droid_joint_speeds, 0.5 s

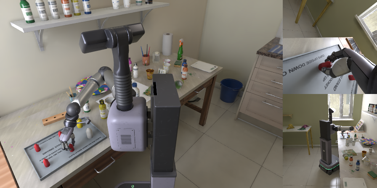R joints 101 65 65 134 -98 -38 2, 364 -53 35, -1 1 -100, 38 92 1, 15, tips 14 23 104, 20 50 105, 6 50 104, -8 36 47. Torso joints 658. Base. Camera -37 577 784, 3 -83 -55, -100 -2 -2

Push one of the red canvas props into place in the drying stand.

[0.05, 0.02, 0.02, 0.03, 0.04, -0.03, 0.01, 1.00, -0.002, -0.003, 0.001, 0.000, 0.000, 0.000, -0.001, 0.001, 0.002, 0.000, 0.000, 0.000, 0.000, 0.000, 0.000, 0.000]
